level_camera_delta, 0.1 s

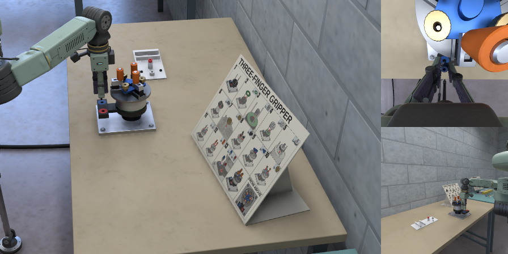R -256 1039 1647, 0 100 0, 18 0 -98, 15. Base. Camera 1139, 1 58 81, 100 -3 0

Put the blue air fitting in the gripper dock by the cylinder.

R502507501500500500494 B500500500
